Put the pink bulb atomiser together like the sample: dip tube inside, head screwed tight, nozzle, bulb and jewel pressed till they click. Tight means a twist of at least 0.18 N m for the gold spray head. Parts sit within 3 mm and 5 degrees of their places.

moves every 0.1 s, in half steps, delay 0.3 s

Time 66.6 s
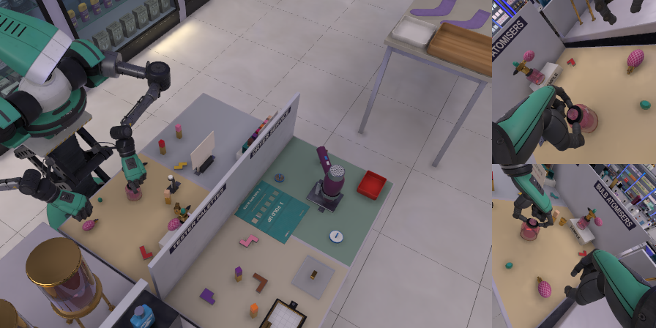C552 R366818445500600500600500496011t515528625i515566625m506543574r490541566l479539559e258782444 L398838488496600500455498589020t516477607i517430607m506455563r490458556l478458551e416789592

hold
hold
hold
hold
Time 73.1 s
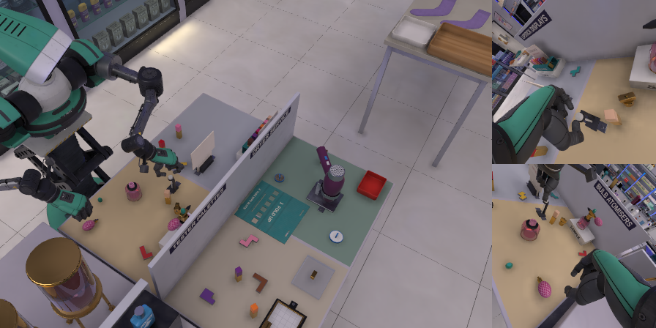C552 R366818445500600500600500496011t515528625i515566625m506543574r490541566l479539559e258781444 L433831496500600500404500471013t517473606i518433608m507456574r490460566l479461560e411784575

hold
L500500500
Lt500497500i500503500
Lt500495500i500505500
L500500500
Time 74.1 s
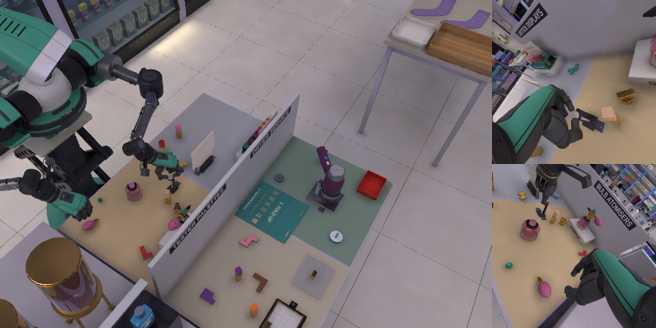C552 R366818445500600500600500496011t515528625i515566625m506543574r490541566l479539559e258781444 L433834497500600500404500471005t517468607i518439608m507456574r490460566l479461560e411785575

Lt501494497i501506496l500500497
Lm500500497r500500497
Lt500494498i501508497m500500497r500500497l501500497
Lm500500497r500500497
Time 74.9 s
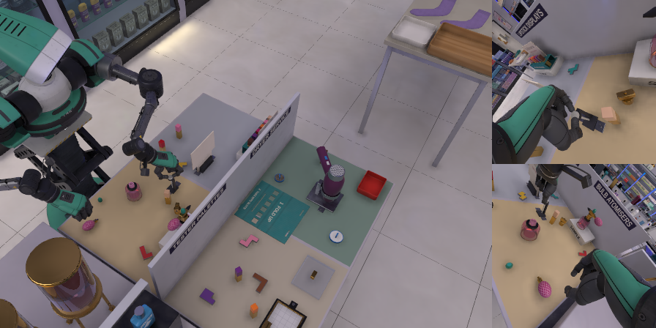C552 R366818445500600500600500496011t515528625i515566625m506543574r490541566l479539559e258781444 L433834497500600500404500471004t518467606i518440608m507456569r490460561l480461555e411785575

hold
L500498500
L500480500i502509495m500499498r499499499l500499499
L500458500
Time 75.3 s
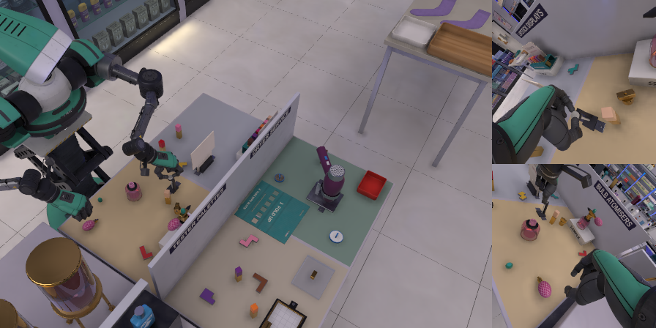C552 R366818445500600500600500496011t515528625i515566625m506543574r490541566l479539559e258781444 L433834497500600500404500471004t518467606i518440608m507456565r491460558l479460552e411785575

L500442500
L500434500r500499499l500499499e500456502
L498434500500502500500e498438502
L498438500500506500500e496438504
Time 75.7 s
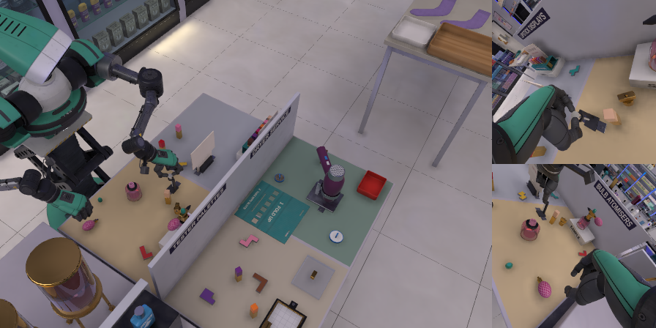C552 R366818445500600500600500496011t515528625i515566625m506543574r490541566l479539559e258781444 L433826496500600500404500471004t518467606i518440608m507455563r490459557l479459551e411782575

L496456500500516500500r500498499e499456512
L494476500500528500500
L488488499500536500500
L482490495500536500500
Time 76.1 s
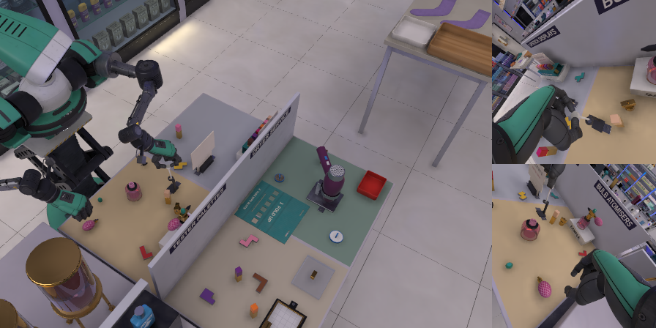C552 R366818445500600500600500496011t515528625i515566625m506543574r490541566l479539559e258782444 L433815496500600500403500474004t518467606i519440608m507455563r490458556l478459551e410770576

L476492494500536500500
L472494494500536500500
L468498492500536500500
L466500492500536500500
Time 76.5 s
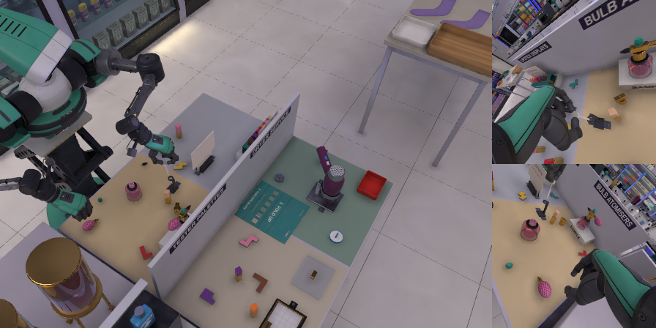C552 R366818445500600500600500496011t515528625i515566625m506543574r490541566l479539559e258782444 L429812496500600500400500503004t518467606i519440608m507455563r490457555l478459551e412770582

L462500492500536502500
L460500491500536502500
L461502489500536500500
L461502489498536500500
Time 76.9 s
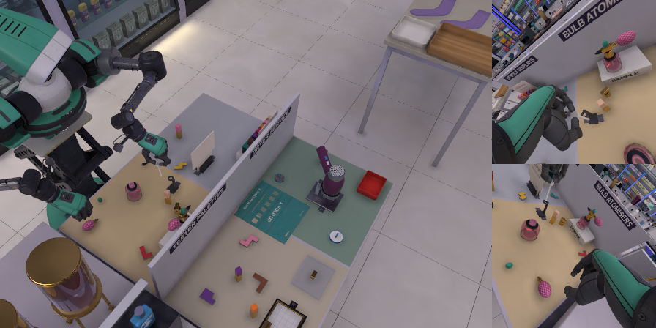C552 R366818445500600500600500496011t515528625i515566625m506543574r490541566l479539559e258782444 L423812494501600500404500527004t518467606i519440608m507455563r490457555l478459551e414770586

L459502489498536500500
L457504489500536500500
L459504489500536502500
L460504491500536502500
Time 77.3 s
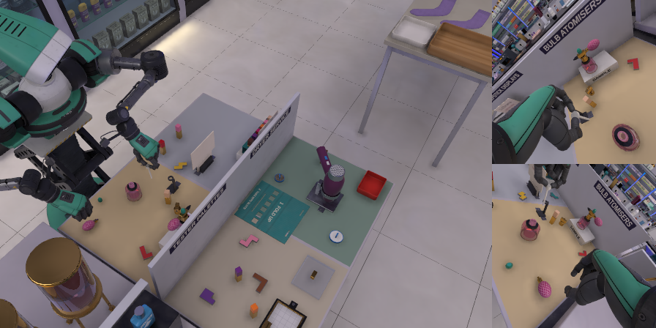C552 R366818445500600500600500496011t515528625i515566625m506543574r490541566l479539559e258782444 L414812492500600499415501553004t518467606i519440608m507455563r490457555l478459551e415772588

L462502492500536500500
L466502492500534500500
L470502492500532500500
L476502494500528500500
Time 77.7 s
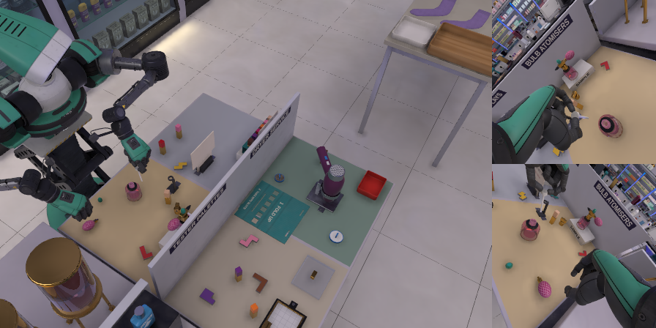C552 R366818445500600500600500496011t515528625i515566625m506543574r490541566l479539559e258782444 L404813489500600500435500576004t518467606i519440608m507455563r490457555l478459551e415774589

L484500497500520500500
L490498497500512502500
L496498500500506502500
Le500496502
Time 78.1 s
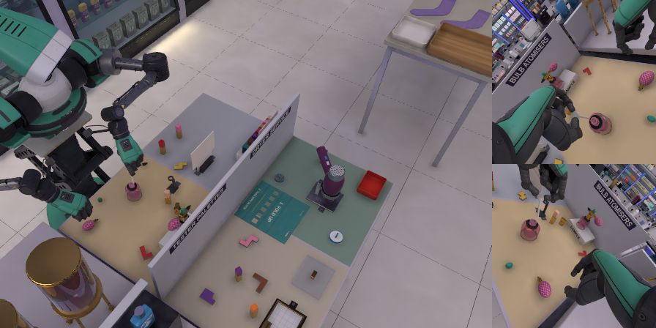C552 R366818445500600500600500496011t515528625i515566625m506543574r490541566l479539559e258782444 L399813488501600500451500587004t518467606i519440608m507455563r490457555l478459551e415776590

hold
hold
L500500500
L500504498510500505500
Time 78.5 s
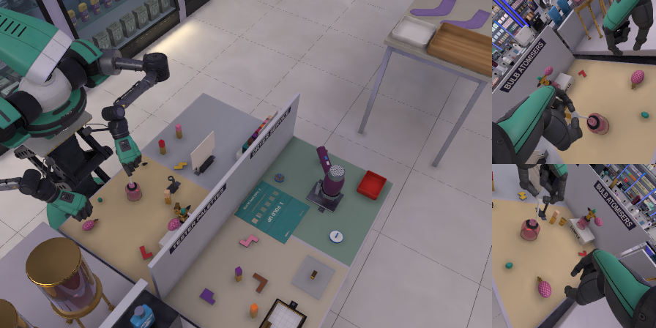C552 R366818445500600500600500496011t515528625i515566625m506543574r490541566l479539559e258782444 L398813488500600500455500589004t518467606i519440608m507455563r490457555l478459551e415775590

L502510496520500507500
L500510496518500507500
L500510498
L500508502
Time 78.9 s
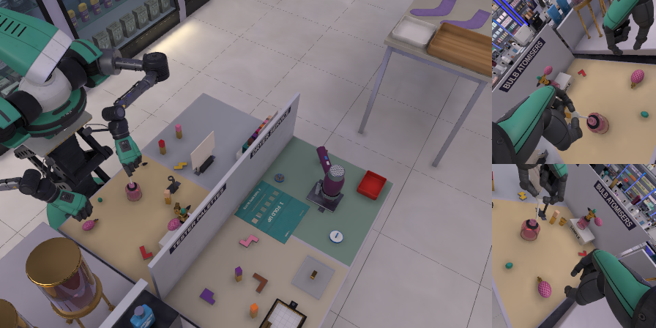C552 R366818445500600500600500496011t515528625i515566625m506543574r490541566l479539559e258782444 L398814488498600505455495589004t518467606i519440608m507455563r490457555l478459551e415775587

L500508502
L500508502
L500508500
L500506500
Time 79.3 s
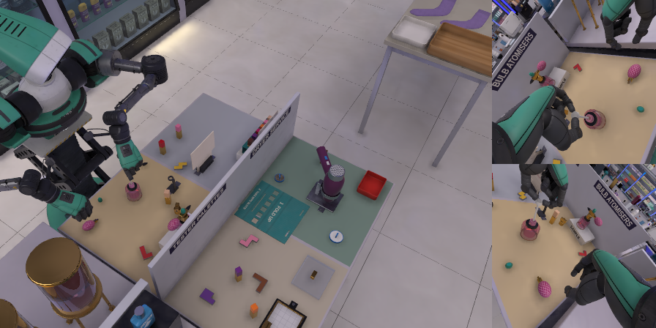C552 R366818445500600500600500496011t515528625i515566625m506543574r490541566l479539559e258782444 L398816488495599510455488588004t518467606i519440608m507455563r490457555l478459551e414776586

hold
hold
L500522500
L500546500
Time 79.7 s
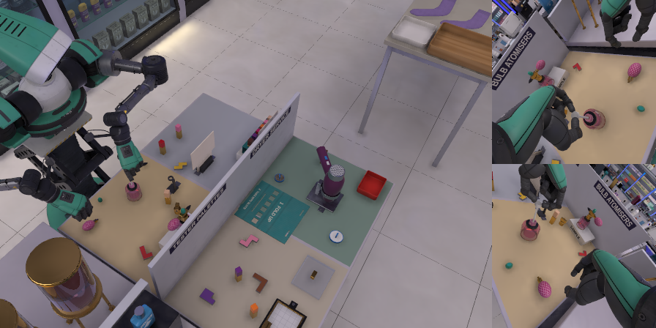C552 R366818445500600500600500496011t515528625i515566625m506543574r490541566l479539559e258782444 L398818488495599510455489588004t518467606i519440608m507455563r490457555l478459551e415776586

L500554500e502518502
L500548500e502514504
L500538500
L498526502
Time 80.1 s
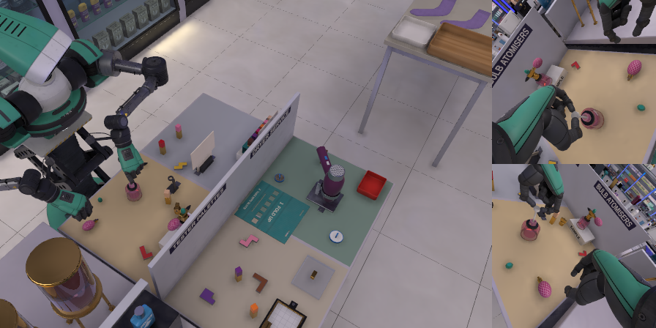C552 R366818445500600500600500496011t515528625i515566625m506543574r490541566l479539559e258782444 L398826487495599511455488588004t518467606i519440608m507455563r490457555l478459551e415779586

L498516500
L500508500
hold
hold
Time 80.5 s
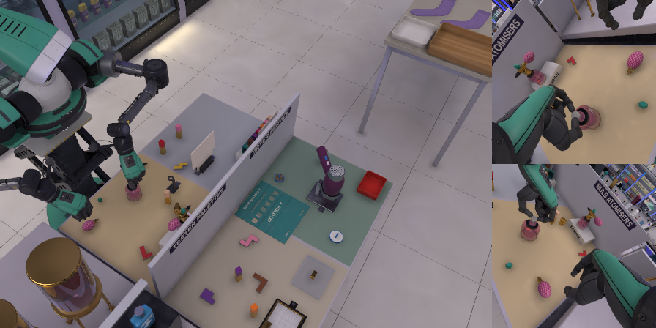C552 R366818445500600500600500496011t515528625i515566625m506543574r490541566l479539559e258782444 L398832488495599510455489588004t518467606i519440608m507455563r490457555l478459551e415782587

R513492523500496500500t500494500i500505500 Lt500497499i500504498
R529484544500490500500t500489500i500511500 Lt500500501i500501500
R554480558500486500500 Lt500501500i500499500
R574484559500484500500 L502498502t500502500i500498500
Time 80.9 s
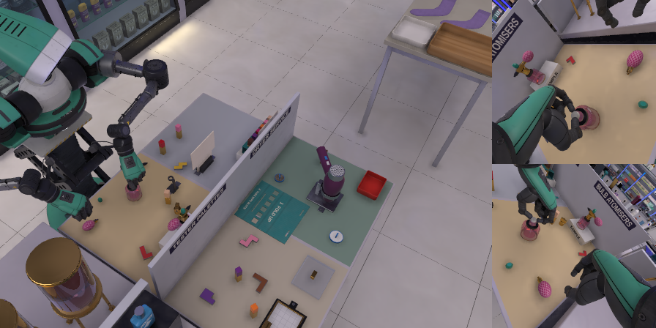C552 R367818447500600500600500497013t515527625i515567625m506543574r490541566l479539559e259782443 L398832487495599510455489588005t517467606i518440608m507455563r490457555l478459551e415782587

R587490554500486500500 L505480510498500498500t500503501i500497500
R593498544500488500500 L513460523t500503500i500497500
R596504538500488498500e602496497 L527460550496500500500t500504500i499495500m500501504r500502504l500500503
R598512532500488498500 L539472575496500500500m500502507l500501503
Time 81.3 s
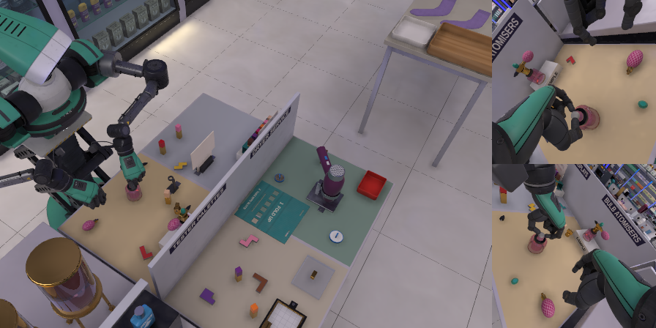C552 R379815458500600501600500507027t515518625i515576625m506543574r490541566l479539559e276782439 L398832488495599510455489588007t517469606i518439608m507455563r490457555l478459551e415782588

R601518525498490498500 L546480587496500498500t500501500m500502507r500502507l501502506e508494599
R601524519498490498500 L548486587496500498500m499500506r500500504l500501503e500492598
R597530514500490498500 L548488587m499499505r500500504
R596538508500490500500 L548492587498500500500l500500502
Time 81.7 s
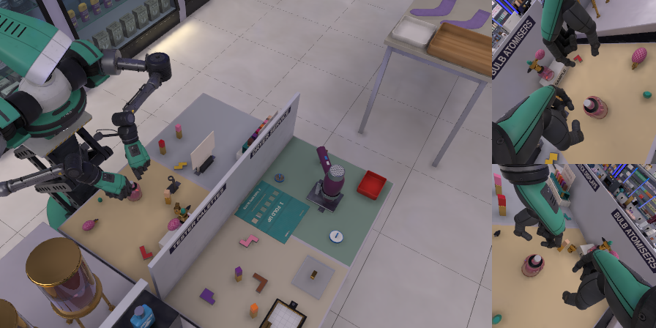C552 R401816466500600501599500516028t515517624i515577625m506543574r490541566l479539559e299782440 L405825500497600507454492589013t517473607i517434608m507457568r490459559l478459553e417780604

R596540504498492498500 L548492587r500500502
R592544502498492498500 L548492589498498500500r500500502
R580546497500492498500 L546490589l500500502
R569540494500494498500 L546492587498500498500r500501501
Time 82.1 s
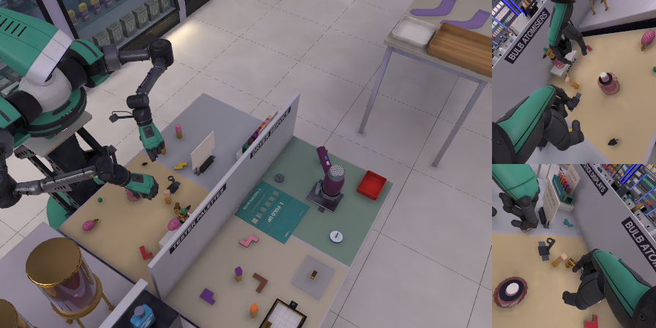C552 R425824469500600501597500524028t515517625i515577625m506543574r490541566l479539559e319785447 L417822521498600504454495589013t517472607i517433608m506457574r490459564l478460557e414781626

R549530493 L547492585l501500501
R526520494498498498500 L546492587498500500500
R510510495 L547492585498500500500
L543492579498500498500
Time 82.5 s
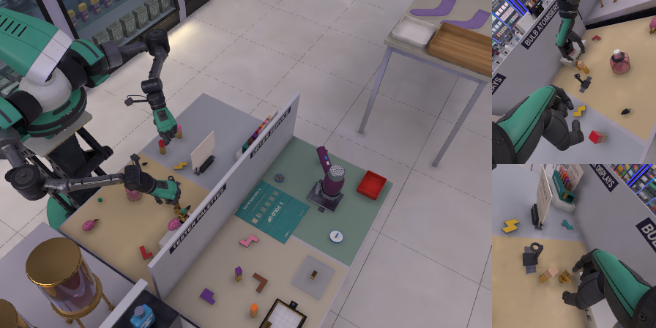C552 R439832469499600501596500529028t515517625i515577625m506543574r490541566l479539559e334789458 L426821538499600502454498589013t517472607i517433608m506457574r490459566l478460559e406782645

L532492560498500498500
L521494539
L511498519
hold
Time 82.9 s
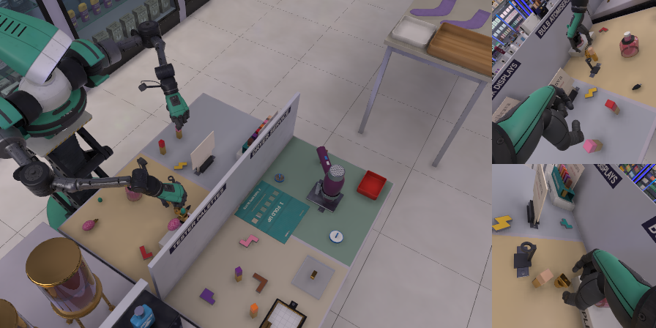C552 R441834469500600501596500529028t515517625i515577625m506543574r490541566l479539559e335789459 L437819557500600500454500589013t517472607i517433608m506457574r490460566l479460559e396782657

hold
hold
hold
R506518504
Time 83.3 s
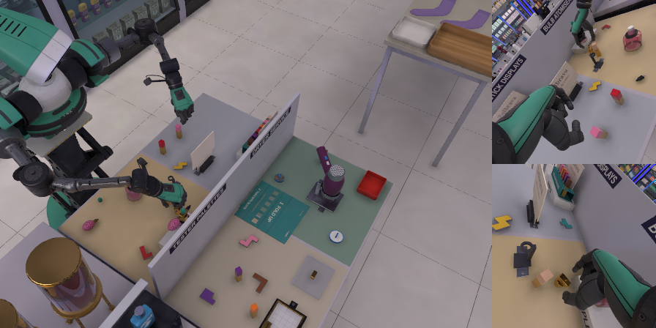C552 R441834469500600501596500529028t515517625i515577625m506543574r490541566l479539559e335789459 L438819560500600500454500589013t517472607i517433608m506457574r490460566l479460559e395782659

R509538509
R507546509
R504544504e502516506
R500538502e500510502
R498528500
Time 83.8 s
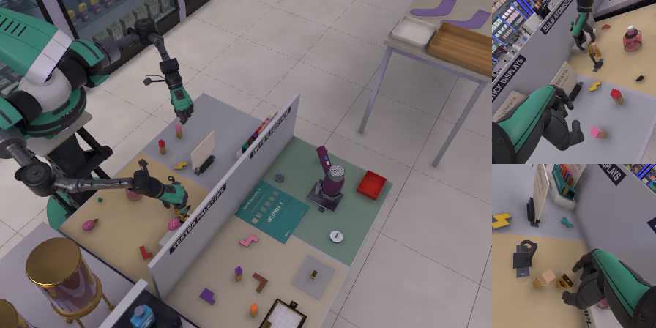C552 R443839470500600501596500529028t515517625i515577625m506543574r490541566l479539559e336793461 L438819560500600500454500589013t517472607i517433608m506457574r490460566l479460559e395782659

R498514500
hold
R500502500m500500501
hold
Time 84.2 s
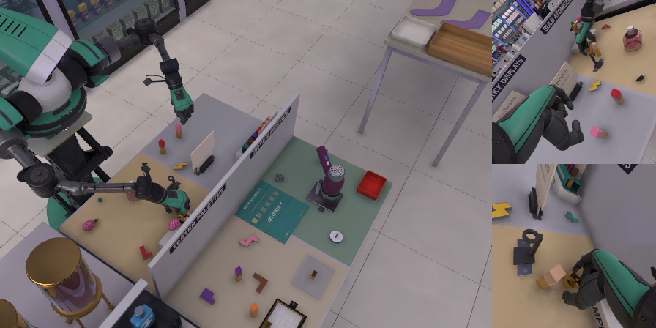C552 R443847470500600500596500529028t515517625i515577625m506543573r490541566l479539559e337794461 L438818560500600500454500589013t517472607i517433608m506457574r490460566l479460559e395782658

Rm501501502
Rt500505500i500495500
R498498500m500500501
Rt500505500i500495500
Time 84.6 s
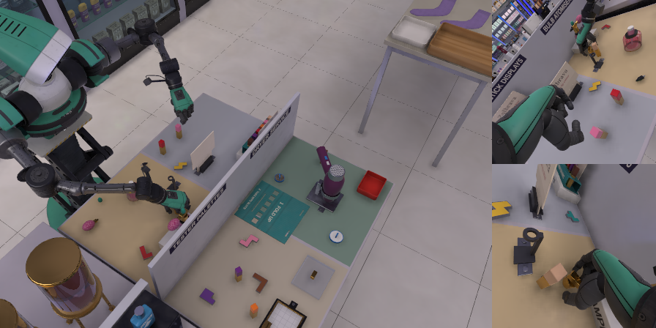C552 R443847470500600500596500529028t515517624i515577625m506543573r490541566l479539559e337794461 L438818560500600500454500589013t517472607i517433608m506457574r490460566l479460559e395782658

Rt500505500i500495500
Ri500495500
Rt500504500i500495500
Rt500505500i500495500
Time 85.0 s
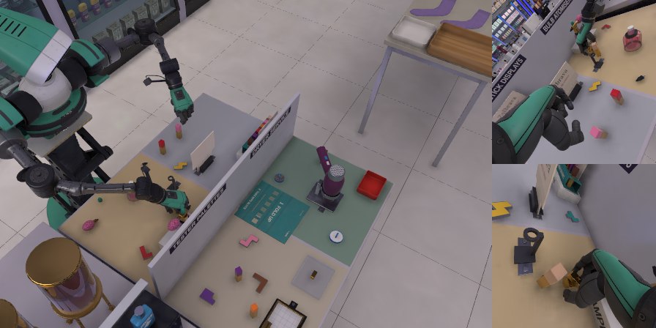C552 R443847470500600500596500529020t515522625i515571625m506543574r490541566l479539559e336794461 L438819560500600500454500589013t517472607i517433608m506457574r490460566l479460559e395782658

Ri500495500
Rt499500500i500495500
Rt499505498i500494498r500500499
Rt500513496i501489496m500500498r500500497l500500498
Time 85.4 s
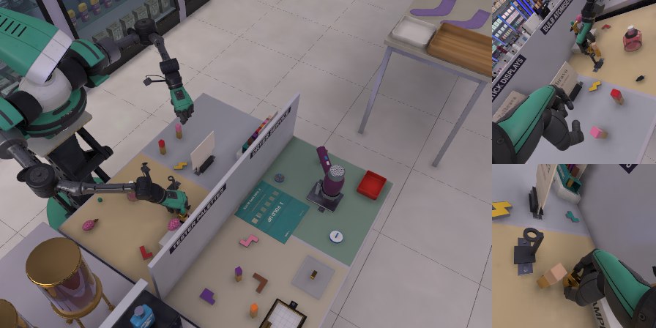C552 R443846470500600500596500529013t516527625i515566626m506543574r490541566l479539559e336794461 L438818560500600500454500589013t517472607i517433608m506457574r490460566l479460559e395782658

Rt502520494i502485494m500500497l501500497
Rm500500497r500500497
Rm500500497r500500497l501501498
Rt502517495m500500497l501500498
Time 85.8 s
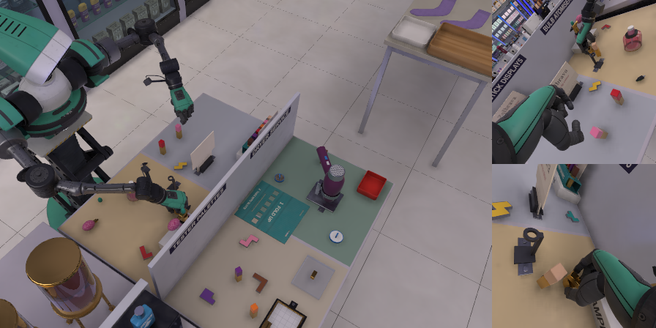C552 R443847470500600500596500529011t515528624i515564625m506543572r490541564l479539557e336794461 L438819560500600500454500589013t517472607i517433608m506457574r490460566l479460559e395782658

Ri503484495m500500497r500500497l500500498
hold
Rm500500497r500501497l500500498 Lt500502504i500497505m500500504
Lt501511512i499486513m500500518
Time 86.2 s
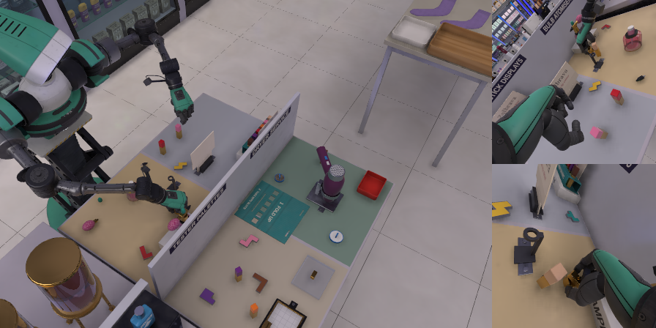C552 R443847470500600500596500529011t515528624i515564625m506543569r490540561l479540555e336794461 L438818560500600500454500589013t517472607i517433608m506457574r490460566l479460559e395782658

Rm500500497r500501497l500501498 Lt502526517i501473516m499481540
Lt501533512i504469510m500450545
Lt498526504i506480503m501440530
R498498500t503517495m500501498r500501499l500501499 Lt496514500i506490499m502461510
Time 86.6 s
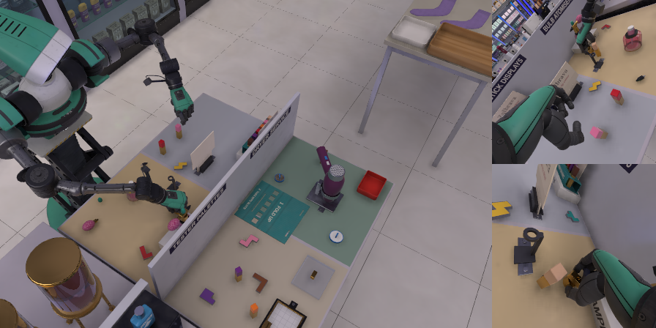C552 R443847470500600500596500529011t515528624i516564625m506544566r490541558l479540553e336794461 L438819560500600500454500589024t518479615i516423619m506457586r490460566l479460559e395782658

Lt497507499i503496499m501480500
hold
hold
R500486500 L498498496496496506500t500498501i500502501m500503500
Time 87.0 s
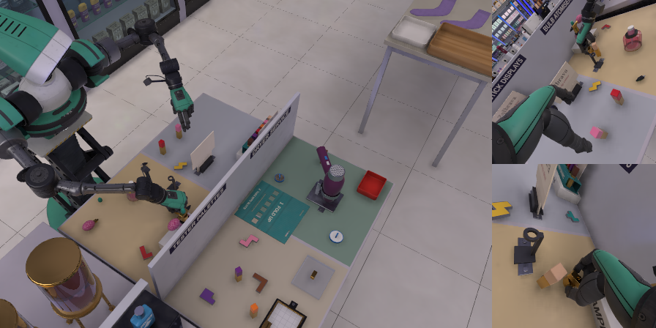C552 R443846470500600500596500529011t515528624i516564625m506544563r490542556l478541551e336794461 L438819560500600500454500589096t516510623i523396625m506399626r490460566l479460559e395782658

R500474500 L499498490491492513500t500493501i500505501m500505500
R498460502500504500500 L495500484489488519500m500505500
R496454502500506500500 L493500480486486523500t500495501i500504500m500501500
R492448499500506500500 L491500477482486527500t500495502i500502501m500502501
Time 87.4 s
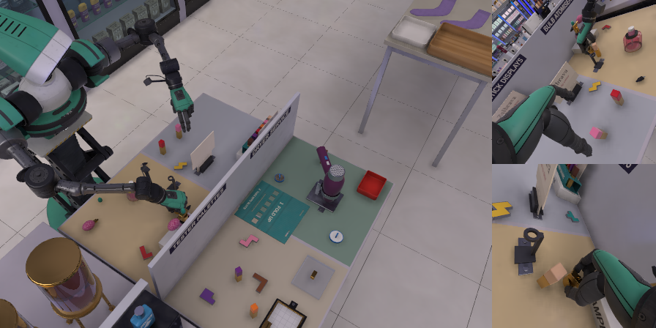C552 R443845470500600501596500529011t516528624i516564625m506544563r490542556l478541551e336793461 L438818559497600498452500588096t515512623i523396625m506396625r490460566l479460559e395782658

R486446501500508500500 L490500473480484527500t500500501i500502500m500502500
R482446505500508500500 L490502473482484525500t500501500
R478450505500508500500e479470481 L490500473480484525500t500496501i500504500m500503500r500500498l500500499
R476450506500508500500 L490502471478484525500t500488502i500506501m500506500r500500497l500500497
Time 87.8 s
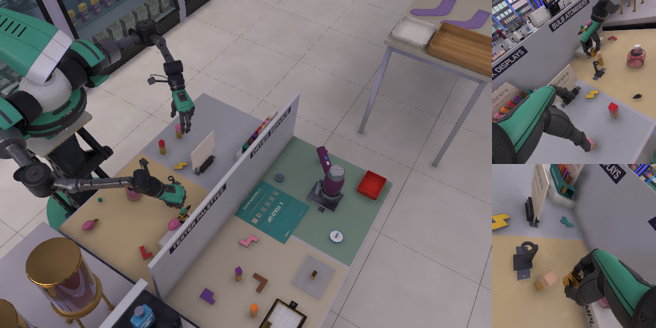C552 R441834470500600501597500525011t516528624i516564625m506544563r490542556l478541551e334789458 L436818554479597485443500582089t515504625i523400626m506399626r490460566l479460559e396783657

R471450508500508500500 L488502471478484525500t500501499i501499500m500500499r500500501l500501501
R467456508500508500500 L488502471478484523500t500501500i501500500m500501500r500500501l500500501
R465460508500510500500 L488502471478484523500t500507498i500496499m500497500r500500502l500500502
R465468508500510502500 L488502473477484521500
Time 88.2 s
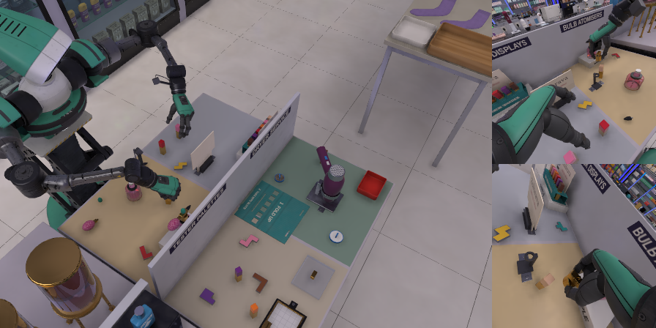C552 R436823472501600500598499519011t516528624i516564625m506544563r490542556l478541551e329783453 L433819547465588468433500574078t515498627i523406626m506404625r490460564l479460557e397783657

R465476508500510502500 L488502473475484520500
R473488508502510500500 L488504475475484520500i500499500
R482498505502508500500 L488504475475484518500
R490502501 L487504477477486517500
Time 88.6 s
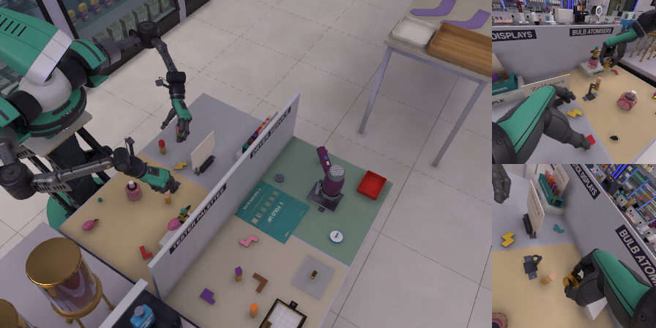C552 R428815473501600500599499511011t516528624i516564625m506544563r490542556l478541551e323780449 L430818539455572447424500565087t515504625i523402625m506402625r490460566l479461560e396785657

L491504481479488515500
L493502488483490511500
L494500494490494507500
hold
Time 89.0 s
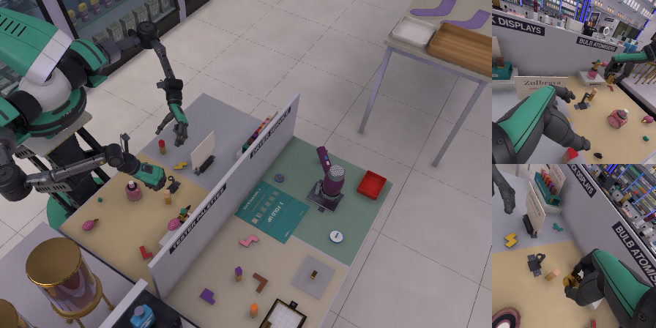C552 R425815474501600501600499507011t516528624i516564625m506544563r490542556l478541551e320780448 L427819533453555431417500556088t515505625i523401626m506402625r490460566l479461560e395786658

L500500500
L500500500500500500500
hold
B499500500
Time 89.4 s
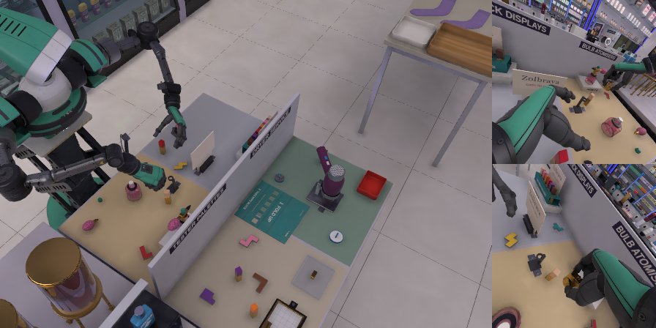C552 R425815474500600501600499507011t516528624i516564625m506544563r490542556l478541551e320780448 L427819532454550427416500554088t515505625i523401626m506402625r490460566l479461560e395786658

B491499500
B476498499
B461497498
R486488507498500498500 B452496497
B450495498
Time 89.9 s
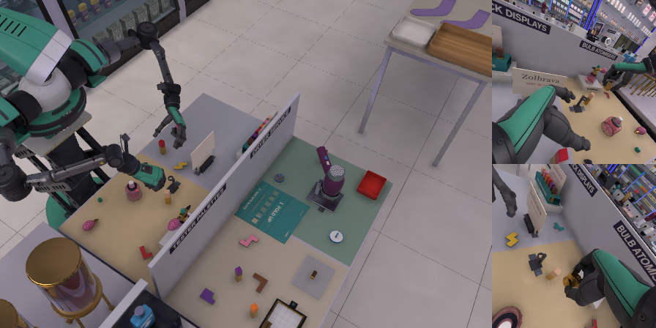C552 R423816475500600501600500507011t516528624i516564625m506544563r490542556l478541551e316780450 L424820533453550427416499554088t515505625i523401626m506402625r490460566l479461560e391786660

B454496498
B465497498
B481498499
hold
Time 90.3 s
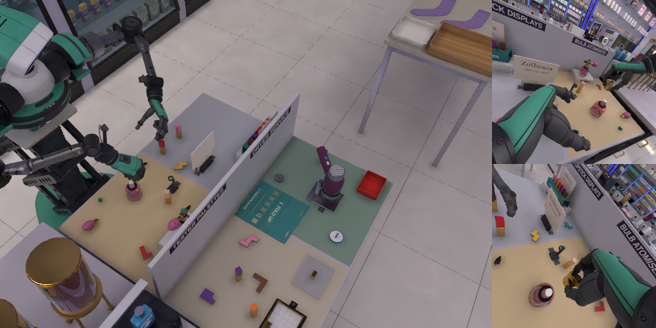C552 R399814486501600500600499506011t516528624i516564625m506544563r490542556l478541551e297779460 L401818544453550427416501554088t515505625i523402626m506402625r490460566l479461560e373786669

hold
hold
hold
hold
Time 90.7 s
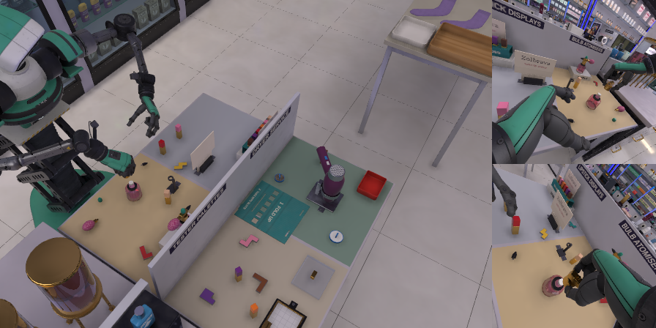C552 R398816486500600501600500506011t516528624i516564625m506544563r490542556l478541551e292780462 L400819545453550427416500554088t515505625i523402626m506402625r490460566l479461560e369786671

hold
hold
L502502498
hold
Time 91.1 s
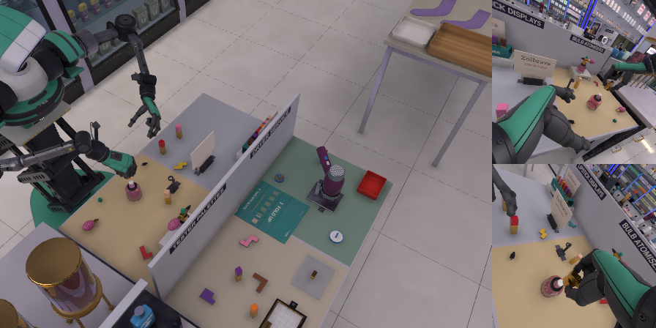C552 R397815487501600500600499506011t516528624i516564625m506544563r490542556l478541551e292779462 L399818545453550427416500554088t515505625i523402626m506402625r490460566l479461560e369786671

hold
R500504502 L502504476
R502514500 L505512448
R506522498 L507516424
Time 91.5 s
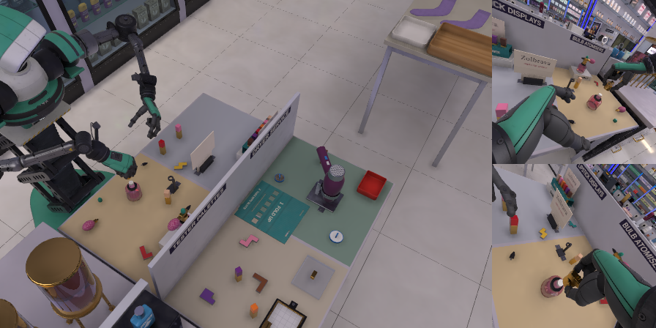C552 R397815487501600500600499506011t516528624i516564625m506544563r490542556l478541551e292780462 L400819544453550427416500554088t515505625i523402626m506402625r490460566l479461560e369786671

R506524498 L510516410
R504522500 L510516404
R502518502 L510518404
R502514502 L512522407e538514410
